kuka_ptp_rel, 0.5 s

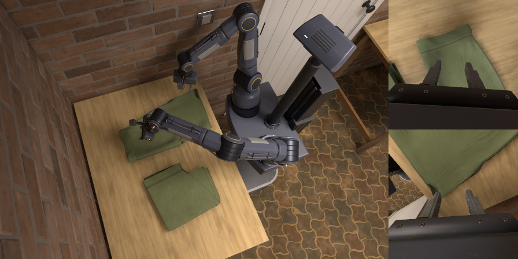R joints -17 7 -29 117 -19 55 -64, 353 -306 127, -1 2 -100, 89 -46 -2, 49. L joints -22 65 26 51 -47 60 27, 635 -133 140, 34 -22 -92, -39 -92 7, 48. Torso joints 523. Base. Camera 674 417 1448, -20 -34 -92, -93 37 6

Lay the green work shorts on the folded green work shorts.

R: PTP_REL {A1 -2.69, A2 5.49, A3 -4.86, A4 -5.70, A5 6.57, A6 0.10, A7 9.68}
R: GRIP(50.3)
L: PTP_REL {A1 2.37, A2 -7.00, A3 -0.38, A4 10.57, A5 4.39, A6 4.06, A7 7.42}
L: GRIP(50.5)
